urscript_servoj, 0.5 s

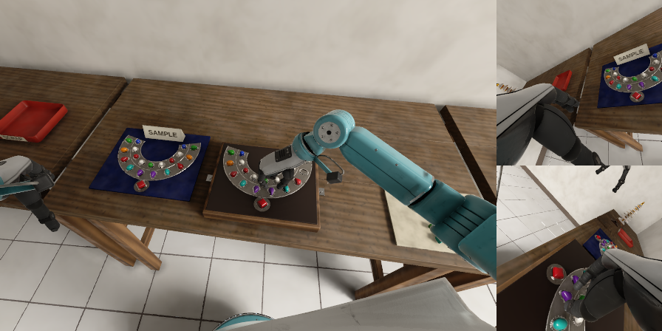R joints 31 35 -36 100 68 -72 -42, 435 -147 64, 1 1 -100, 24 97 1, 11, tips 15 28 124, 15 65 126, 7 43 72. L joints 53 70 -57 138 39 -90 81, 413 302 199, 2 1 -100, -94 -34 -2, 96, tips 15 12 123, 21 -106 124, 4 -106 125. Torso joints 365. Base. Head -12 53. Camera 122 -15 593, 59 -13 -80, -21 -98 0
servoj([0.5494, 0.6143, -0.6289, 1.7477, 1.1901, -1.2516, -0.7348]) # right
rq_move(227) # right
set_thumb([0.015, 0.028, 0.124]) # right
set_index([0.015, 0.065, 0.126]) # right
set_middle([0.007, 0.043, 0.072]) # right
servoj([0.9335, 1.2157, -0.9934, 2.4037, 0.6728, -1.5760, 1.4161]) # left
rq_move(0) # left
set_thumb([0.015, 0.012, 0.123]) # left
set_index([0.021, -0.106, 0.124]) # left
set_middle([0.004, -0.106, 0.125]) # left
set_torso([0.365])
set_base([0.000, 0.000, 0.0000])
set_head([-0.2110, 0.9253])

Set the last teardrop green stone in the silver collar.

servoj([0.1522, 0.9117, -0.3416, 2.1144, 0.9990, -1.0635, -0.1792]) # right
set_index([0.015, 0.065, 0.125]) # right
set_middle([0.007, 0.043, 0.074]) # right
servoj([0.9331, 1.2163, -0.9933, 2.4031, 0.6729, -1.5748, 1.4157]) # left
